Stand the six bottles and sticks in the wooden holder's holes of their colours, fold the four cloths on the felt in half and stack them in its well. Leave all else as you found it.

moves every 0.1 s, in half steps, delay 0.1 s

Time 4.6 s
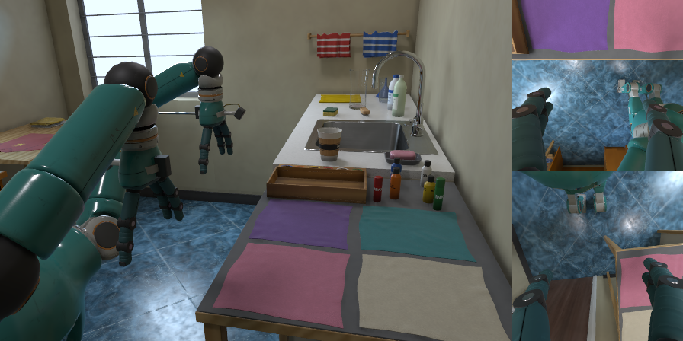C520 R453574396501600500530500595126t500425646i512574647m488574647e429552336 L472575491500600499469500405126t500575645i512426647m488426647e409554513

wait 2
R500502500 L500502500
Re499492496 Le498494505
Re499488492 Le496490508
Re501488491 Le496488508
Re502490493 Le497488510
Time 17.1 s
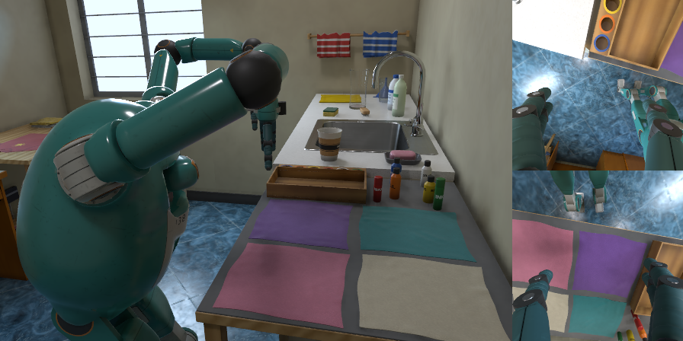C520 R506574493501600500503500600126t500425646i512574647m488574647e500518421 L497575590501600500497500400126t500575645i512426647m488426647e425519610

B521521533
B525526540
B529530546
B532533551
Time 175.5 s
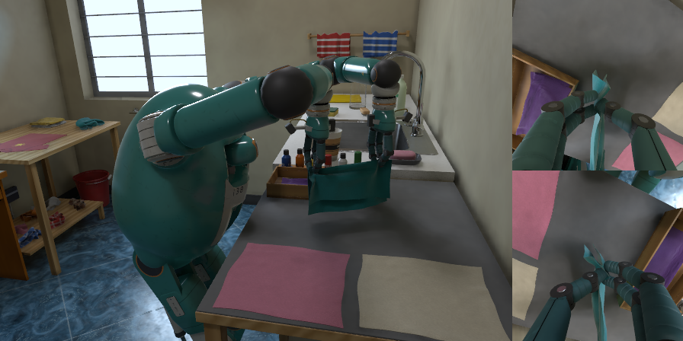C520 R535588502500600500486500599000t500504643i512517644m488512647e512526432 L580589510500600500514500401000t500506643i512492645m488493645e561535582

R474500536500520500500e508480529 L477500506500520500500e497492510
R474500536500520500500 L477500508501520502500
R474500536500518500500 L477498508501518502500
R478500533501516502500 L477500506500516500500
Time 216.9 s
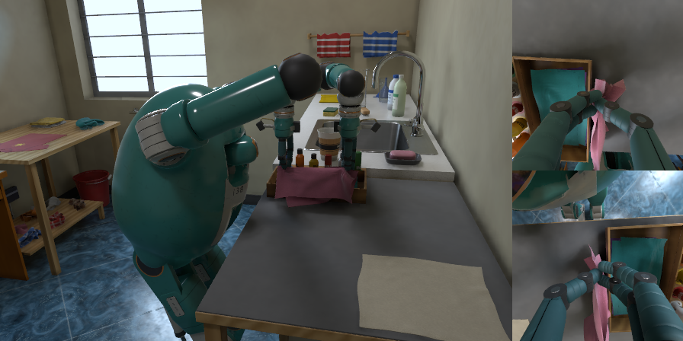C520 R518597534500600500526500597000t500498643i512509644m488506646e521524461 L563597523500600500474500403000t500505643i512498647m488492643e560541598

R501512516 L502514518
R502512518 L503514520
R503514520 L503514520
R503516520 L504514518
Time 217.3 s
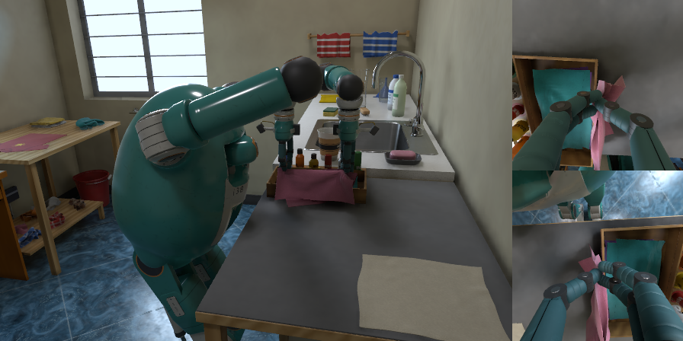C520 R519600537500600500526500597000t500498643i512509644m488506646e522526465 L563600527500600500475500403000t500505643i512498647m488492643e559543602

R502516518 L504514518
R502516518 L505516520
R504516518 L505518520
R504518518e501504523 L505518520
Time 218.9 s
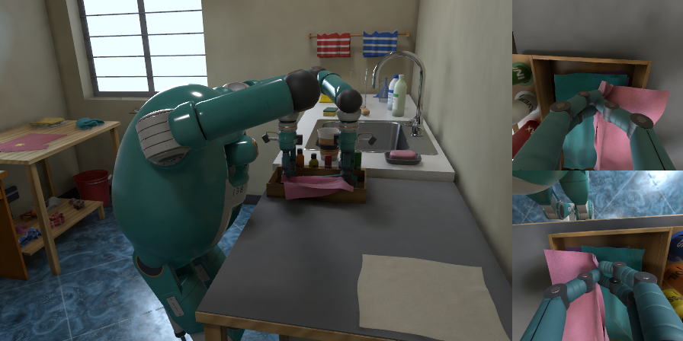C520 R523612555500600500526500597000t500498643i512509644m488506646e523535484 L567612545500600500475500403000t500505643i512498647m488492643e553547618

R505506520 L505506520
R505504520 L504506518
R504504518 L506504517
R504504518 L506502517
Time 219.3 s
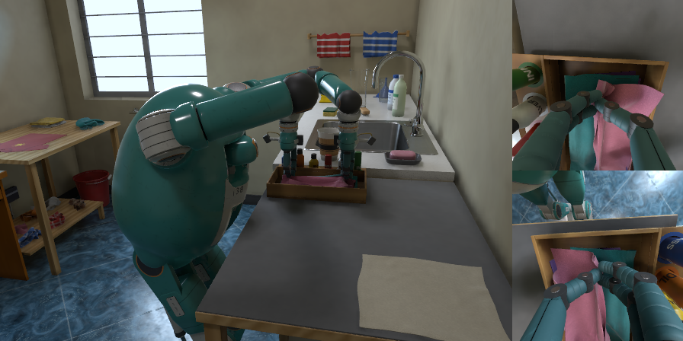C520 R524613559500600500526500597000t500498643i512509644m488506646e523537487 L568614549500600500474500403000t500505643i512498647m488492643e551547622

R504504518 L505502515
R503502516 L503504514
R503502514 L503504514
R504502511 L505502513
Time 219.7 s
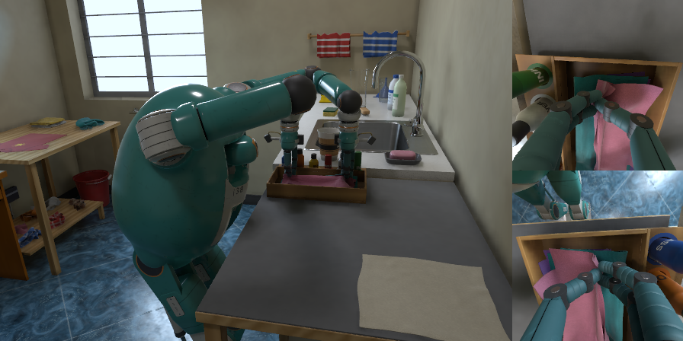C520 R525614563500600500526500597000t500498643i512509644m488506646e522538491 L569614553500600500474500403000t500505643i512498647m488492643e550547624

R504502511 L504502511
R502502512 L503502509
R501502510 L503500508
R501500504
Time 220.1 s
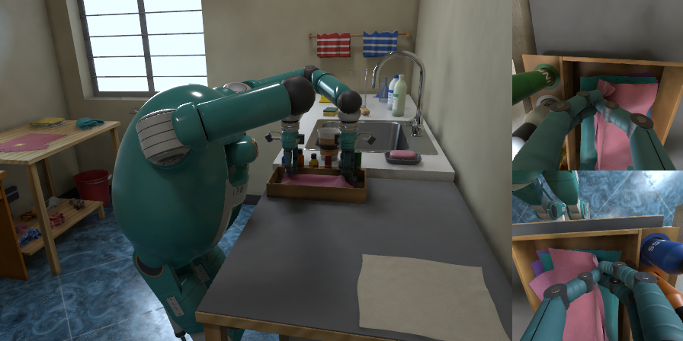C520 R526614565500600500526500597000t500498643i512509644m488506646e522539493 L570615555500600500474500403000t500505643i512498647m488492643e549547626

L501500502
hold
hold
R499494498 L499494498
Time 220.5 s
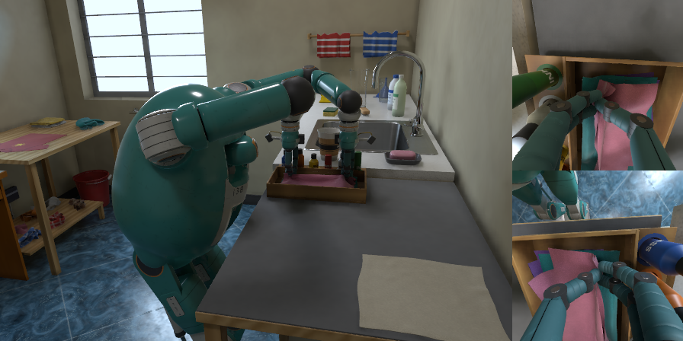C520 R526614565500600500526500597000t500498643i512509644m488506646e522539493 L570615555500600500475500403000t500505643i512498647m488492643e548547626

R499488498 L499488496
R499484496 L500484494500502500500
R498482494e498482494 L500482494
R500480494500502500500 L500480494
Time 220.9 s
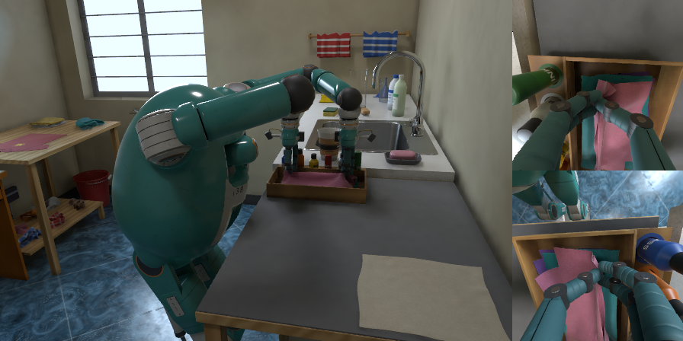C520 R526611565500600500526499597000t500498643i512509644m488506646e522536492 L570611554500600500474500404000t500505643i512498647m488492643e549546626

R498480494 L497480492
R499478492 L499476490
R499476490 L499476490
R499474490 L499474490
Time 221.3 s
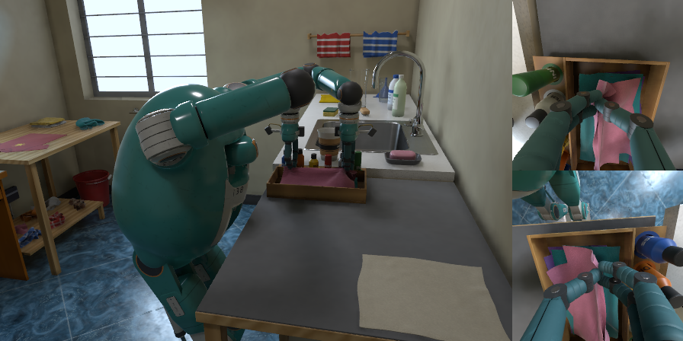C520 R525606563500600500527499596000t500498643i512509644m488506646e521533490 L570606552500600500474500403000t500505643i512498647m488492643e549544624

R499474490 L498472488e503484490
R498472488 L498472488
R497470486 L497472486
R497468484 L499470484
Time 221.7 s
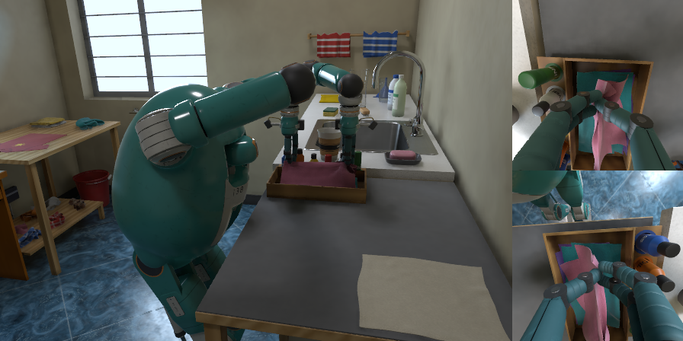C520 R525600560500600501526499596000t500498643i512509644m488506646e521530486 L569600550500600500474500404000t500505643i512498647m488492643e550541622

R496468482 L498466482
R497468480 L496468482
R497468480 L497470480
R497470478498500501500e495476479 L499470477
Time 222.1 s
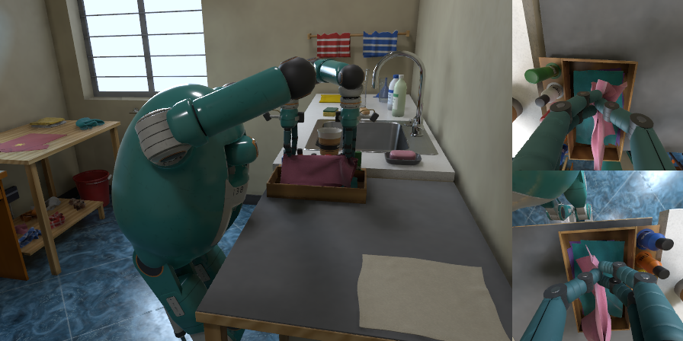C520 R524593556500600501527499596000t500498643i512509644m488506646e521526482 L568593546500600500474500404000t500505643i512498647m488492643e552539618

R496472476 L498470475
R497470473 L497470472
R498468469 L498468469
R498472465 L499472466
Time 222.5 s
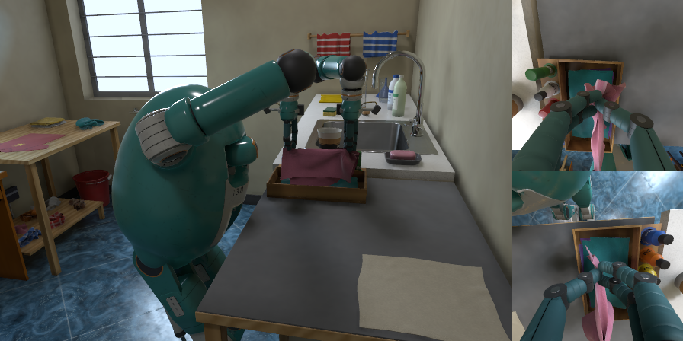C520 R523586550500600500526500596000t500498643i512509644m488506646e520522476 L568586539500600500474500404000t500505643i512498647m488492643e554537612

R498474465 L498472465e509482465
R498478465 L498478463
R497482461 L499482460
R496490459 L499490460
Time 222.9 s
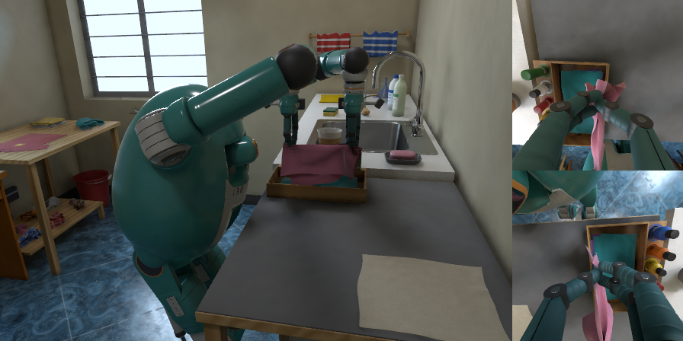C520 R523581542500600500526500596000t500498643i512509644m488506646e519519467 L567581531500600500474500404000t500505643i512498647m488492643e557534604

R497494461 L499494460
R496498459 L498498458
R498498456 L498498456
R498498456e491496456 L500498456
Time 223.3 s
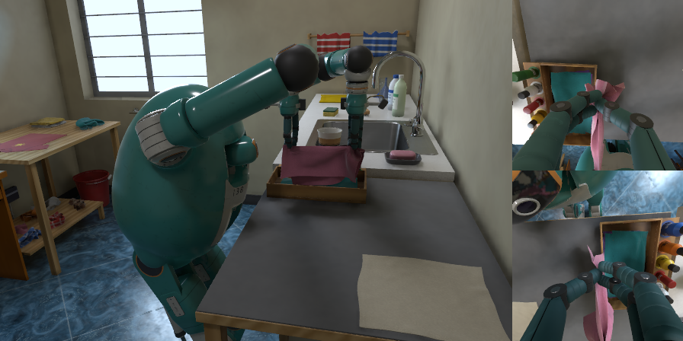C520 R522580532500600500526500596000t500498643i512509644m488506646e518519458 L567580522500600500474500404000t500505643i512498647m488492643e559533595

R498498456e490496459 L500500456
R496500457e489498457 L498500456
R496500457 L495500455
R494500458 L494498458
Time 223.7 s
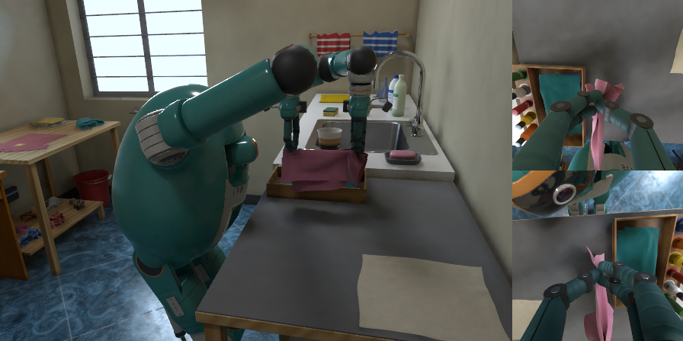C520 R522580523500600500526500596000t500498643i512509644m488506646e516519449 L566580512500600500474500404000t500505643i512498647m488492643e560533585

R493500460 L495500460499498498500
R493500460 L495502460
R493502460 L495502460
R493504462 L495502461
